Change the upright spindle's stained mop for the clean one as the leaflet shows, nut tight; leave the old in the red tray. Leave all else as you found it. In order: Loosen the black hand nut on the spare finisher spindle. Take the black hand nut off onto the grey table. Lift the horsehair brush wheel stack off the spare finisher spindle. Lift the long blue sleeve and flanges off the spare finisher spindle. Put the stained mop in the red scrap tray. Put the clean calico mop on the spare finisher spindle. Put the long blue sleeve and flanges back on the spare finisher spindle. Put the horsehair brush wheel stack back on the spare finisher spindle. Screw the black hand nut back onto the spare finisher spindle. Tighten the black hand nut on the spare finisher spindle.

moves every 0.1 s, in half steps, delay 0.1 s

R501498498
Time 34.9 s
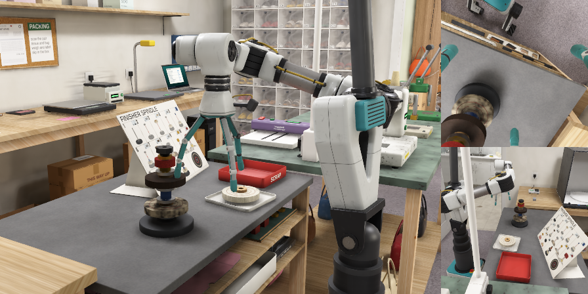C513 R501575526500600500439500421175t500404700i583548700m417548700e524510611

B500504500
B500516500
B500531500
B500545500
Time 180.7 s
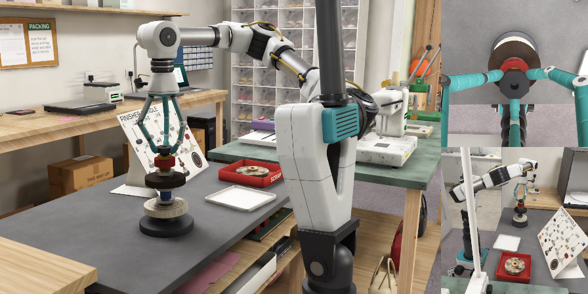C513 R465567562500600500595500531036t500476698i521512698m479513698e534496617

R501496496499630502500
R501496496500630500500
R501496496500630500500
R499496494500632500500e516460482
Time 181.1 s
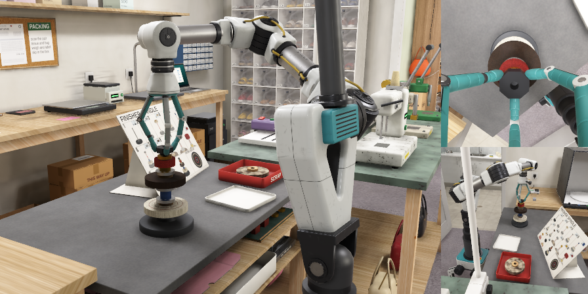C513 R465567562500600500590500456036t500476698i521512698m479512698e536492615

R501496496502632501500
R499496494502630501500
R499496494500630500500
R499496494500630500500
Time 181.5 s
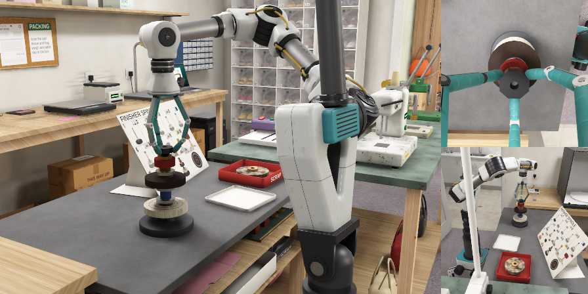C513 R466567562500600500534500406036t500475698i521512698m479512698e538485611

R499496494500630500500
R499496494502630501500e517458470
R500496497502630501500
R500496497502632501500
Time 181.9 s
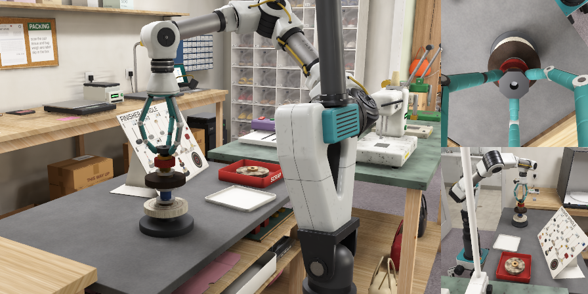C513 R466567561500600500458500409036t500475698i521512698m479512698e541478606

R500496497500614500500
R500496497500584500500
R500496497500550500500t500528491i461484483
hold
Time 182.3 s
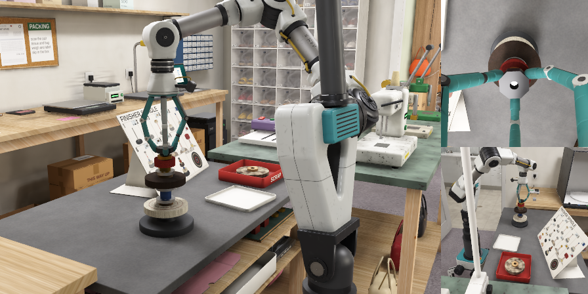C513 R465567561500600500417500444036t500475698i522510698m480513698e542473602

Ri459486482m534474482
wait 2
Rt500514496i478493493m518486493
Rt500501500i500500501m501500500
R500496497500500500500t500499500i501500500m499500500
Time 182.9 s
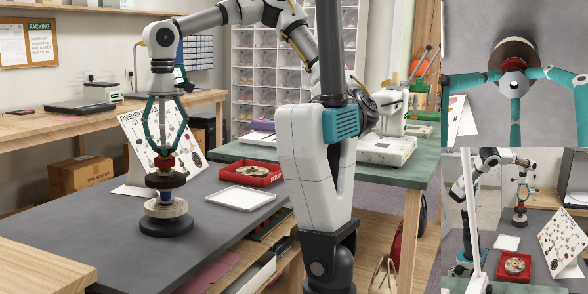C513 R465567561500600500415500447037t500474698i523510699m480514699e542473601

R501496496500498500500t500499500i501501500m499501500
R501498496500496500500t500499500i501501500m499500500
R500498497500486500500t500498500i501501500m498501500
R501498498500452500500t500497500i502502500m498501500
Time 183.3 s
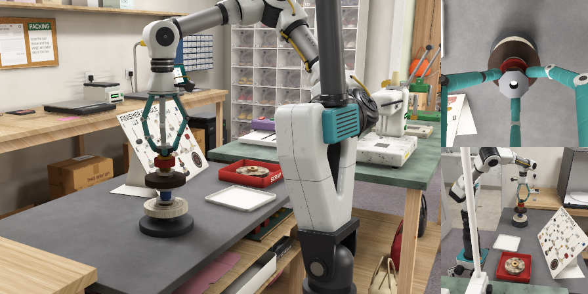C513 R465567561500600500417500444042t500472698i525511699m477515699e542473602

R501498498500412500500e493528527
R501498498500386500500i502502500m497501500
R500500497502374501500i502502500m497501500
R500498497502372501500t500499501i502503500m497501500
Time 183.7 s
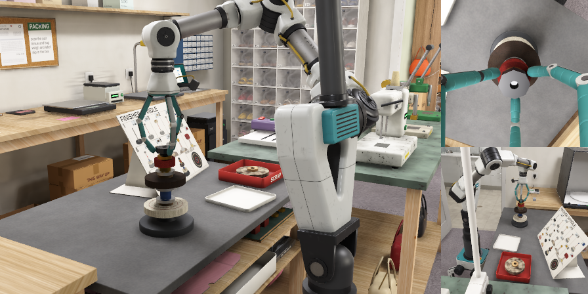C513 R465567561500600500462500408048t500469698i527514699m474516699e541478607

R500498497502378501500t500498501
R501498498501414498500m498500501
R501498496501454498500i500501501
hold
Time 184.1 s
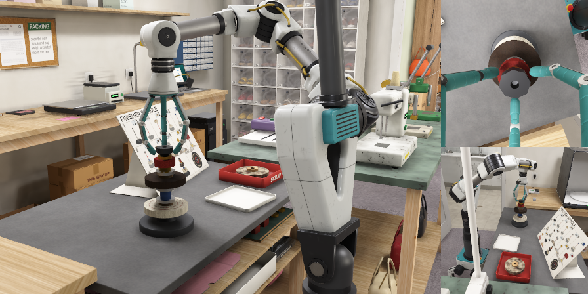C513 R465567562500600500516500401053t500468699i529516699m471517700e539484611

hold
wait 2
Rt500505501i495497500m505497500
Rt500510501i490494500m510494500
Rt500502500i498499499m502499499
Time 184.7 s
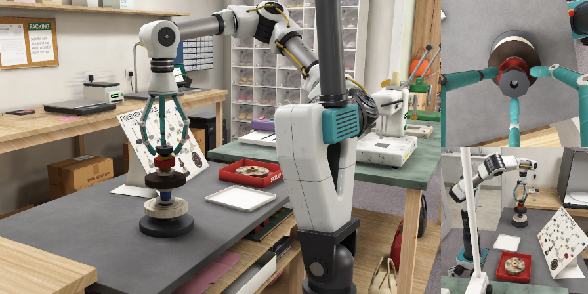C513 R465567561500600500518500402047t500471700i526515700m474515700e539484611

Rt500509497i488493496m512493496
Rt500521493i474485490m526485490
Rt500532488i461477482m539477482
Rt500532488i460477482m540478482
hold
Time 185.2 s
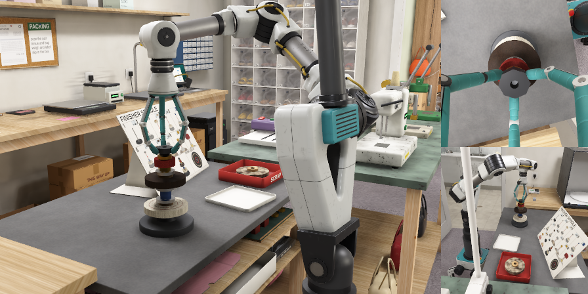C513 R465567561500600500518500402036t500476698i521513699m479512699e539484611

R502496497500508500500i461476481
R502496497500522500500
R502496497502536501500
R502496497502542501500
R505496496500546500500i458479481m536476482
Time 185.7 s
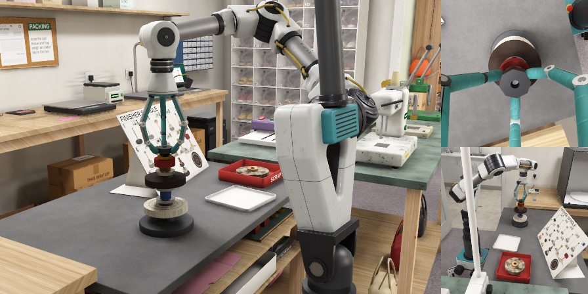C513 R465567561500600500505500400036t500476698i524510699m482514698e539483610

R505496496500546500500i456482481m533475483e508482489
R505496496500542500500
R506496495500532500500t500530489i455483481m532473483
R506496495500524500500
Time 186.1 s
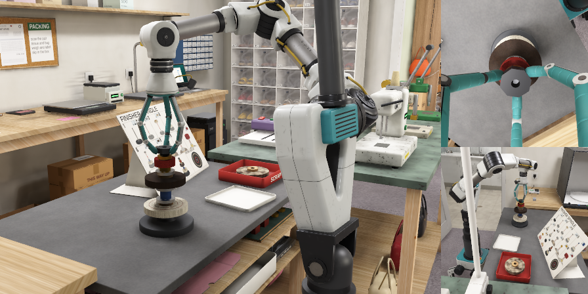C513 R465567562500600500481500402036t500476698i525510699m483515698e540480608

R502498497500500500500i454485481m531472483
Ri453486481m529470483
hold
Ri452486481m529470483
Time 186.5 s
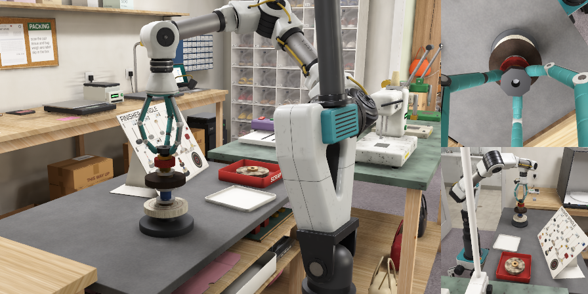C513 R465567562500600499480499402036t500476698i525510699m483515698e540480608

hold
R501498496500500500500t501530490i452487481m529469483
hold
hold
hold
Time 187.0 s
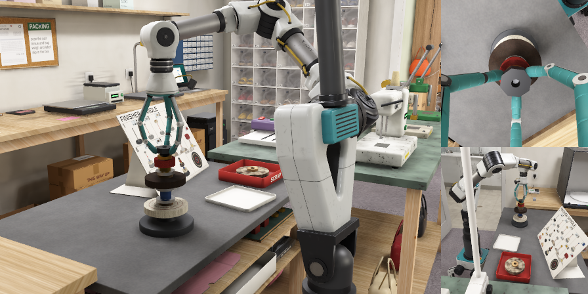C513 R465567562500600499482499402035t500476698i525510699m482512698e540481609

R501498496t501530490i452488480
R501498496500500500500
hold
Rt501529490i451488480
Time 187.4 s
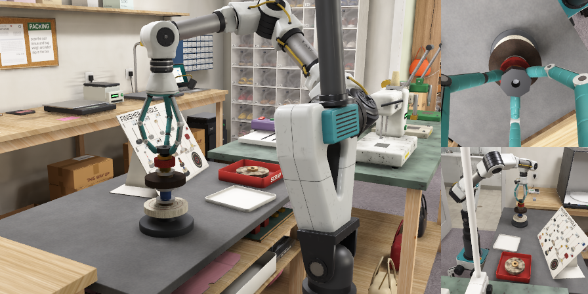C513 R465567562500600499484499401035t500476698i524511699m482512698e540481609

hold
Rt501518494i471489490m520483491
Rt500503499i495499499m503497499
Rt500499500i500501500m499500500
Rt500499500i501502500m499501500
Rt500499500m498501500
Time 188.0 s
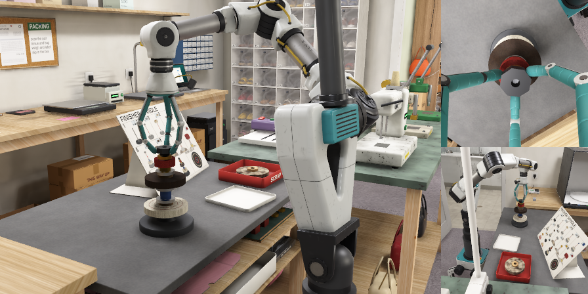C513 R465567562500600499483499401040t500473698i527511699m480513699e540481609

Rt500499500i501502500m498501500
Rt500493500i505504500m491505500
Rt500491501i505505501
Ri503504500m493503500
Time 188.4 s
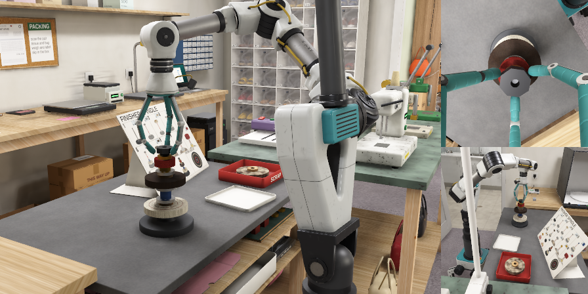C513 R465567561500600499482499402054t500466699i531516699m473517699e540481609

Rt500498501i500502500m497501501
hold
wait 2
R502478497503504500500t500499500i501501500m498500500
R502456497503506500500t500493500i506504500m493503500
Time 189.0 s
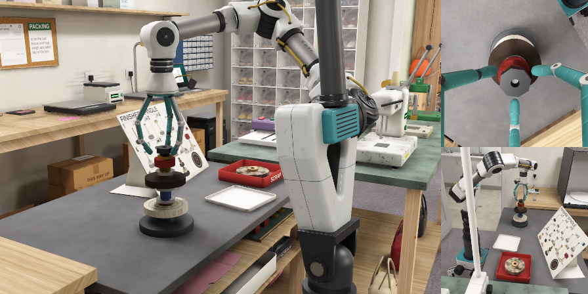C513 R465567562500600499482499402058t500464700i531518699m469518700e540480608

R504424495t500487500i511507500m489506500
R504404495t500484500i514508500m486508500
R504394495t500483500i515509500m485509500
R504396495t500487500i512507500m488507500
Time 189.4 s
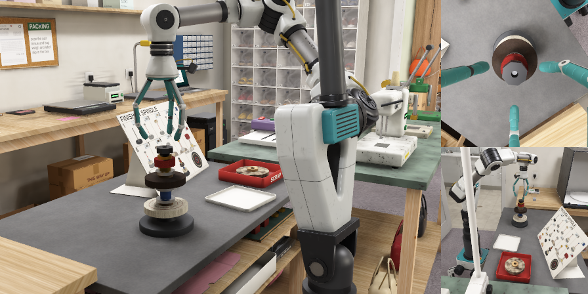C513 R465552562500600500480500402094t500446700i546527700m454526700e543476606

R504412495
R502434497
R502462497
R500480497
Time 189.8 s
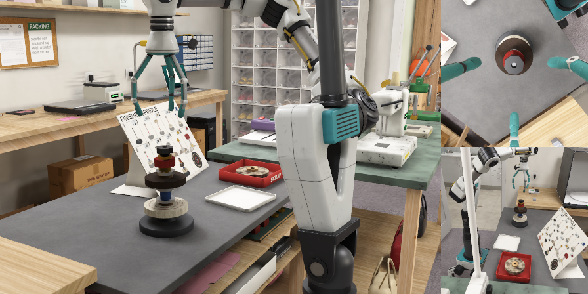C513 R466540561500600500480500402109t500439700i553531699m447530700e545473603

hold
hold
hold
hold
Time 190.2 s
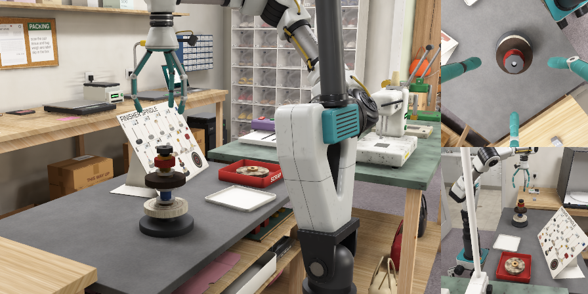C513 R466539561500600500480500402109t500439700i553531699m447530700e545472603

hold
hold
hold
hold
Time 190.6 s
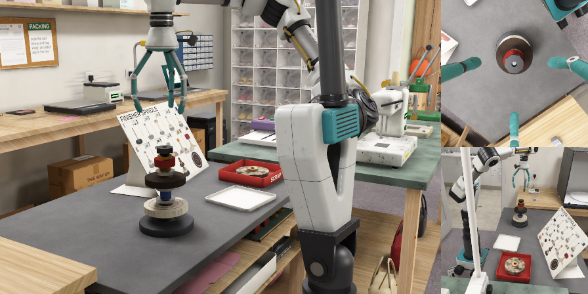C513 R466539561500600500480500402109t500439700i553531699m447530700e545472603

hold
hold
hold
hold
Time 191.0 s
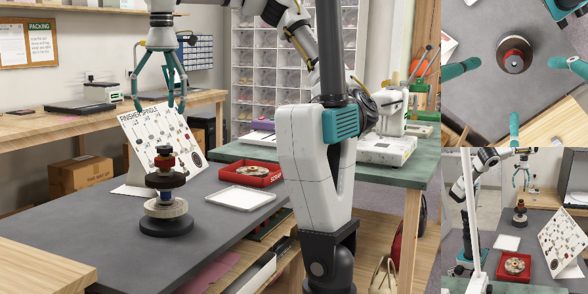C513 R466539561500600500480500402109t500439700i553531699m447530700e545472603

done
